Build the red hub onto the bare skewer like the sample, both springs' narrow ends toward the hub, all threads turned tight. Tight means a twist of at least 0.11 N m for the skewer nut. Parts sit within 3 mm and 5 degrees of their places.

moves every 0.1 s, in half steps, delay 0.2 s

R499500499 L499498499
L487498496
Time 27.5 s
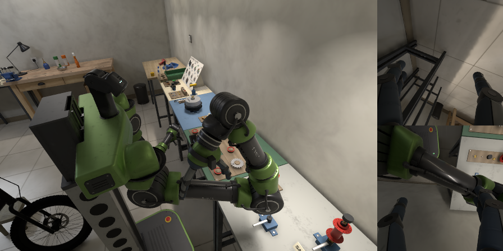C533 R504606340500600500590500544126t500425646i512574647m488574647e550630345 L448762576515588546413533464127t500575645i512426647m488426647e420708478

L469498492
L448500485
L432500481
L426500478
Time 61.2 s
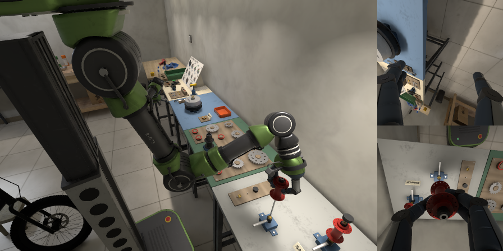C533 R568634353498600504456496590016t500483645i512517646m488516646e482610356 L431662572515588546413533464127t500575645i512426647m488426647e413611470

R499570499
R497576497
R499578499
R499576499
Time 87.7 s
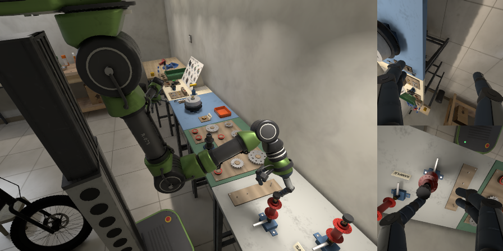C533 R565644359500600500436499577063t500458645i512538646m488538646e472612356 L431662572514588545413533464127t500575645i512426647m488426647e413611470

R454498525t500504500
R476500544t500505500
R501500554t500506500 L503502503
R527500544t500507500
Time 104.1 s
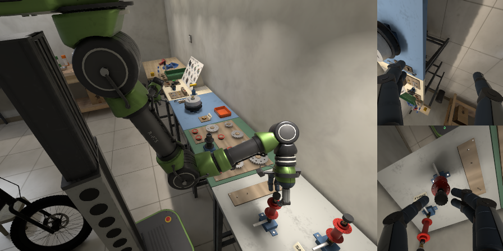C533 R568643353500600500505500600042t500470645i512529646m488529647e486609357 L431662572514588546413533464127t500575645i512426647m488426647e413611470

R499456499500478500500
R499454499500468500500
R499452499500462500500
R499452499500462500500
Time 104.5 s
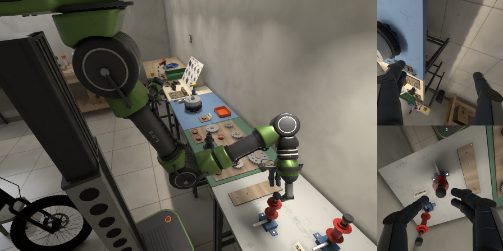C533 R568635353500600500494500600042t500470645i512529646m488529647e486608357 L431662572514588546413533464127t500575645i512426647m488426647e413611470

R499456499500464500500
R497464497500470500500
R497474497499480499500
hold
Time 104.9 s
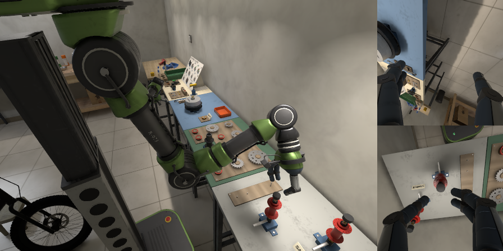C533 R568628353500600500472500596042t500470645i512529646m488529647e486609357 L431662572514588546413533464127t500575645i512426647m488426647e413611470

R499494499500496500500
hold
hold
hold
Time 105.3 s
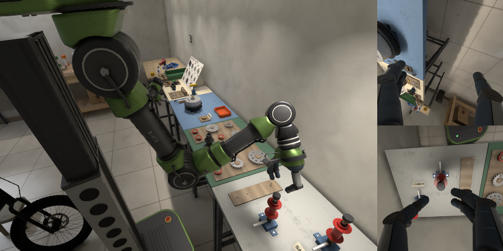C533 R568626353500600500468500595042t500470645i512529646m488529647e486609357 L431662572514588546413533464127t500575645i512426647m488426647e413611470

hold
hold
hold
hold
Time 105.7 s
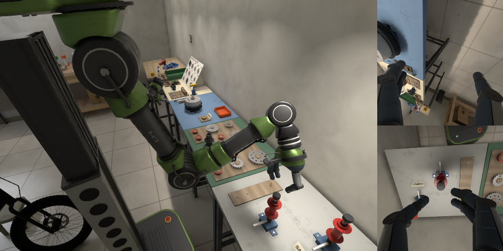C533 R568626353500600500468500595042t500470645i512529646m488529647e486609357 L431662572514588546413533464127t500575645i512426647m488426647e413611470

hold
hold
hold
hold
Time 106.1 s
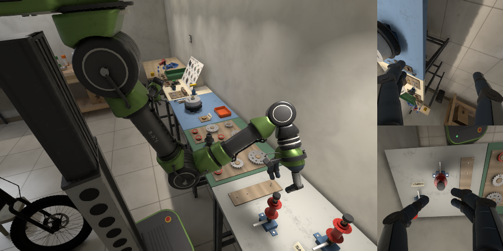C533 R568626353500600500468500595042t500470645i512529646m488529647e486609357 L431662572514588546413533464127t500575645i512426647m488426647e413611470

done
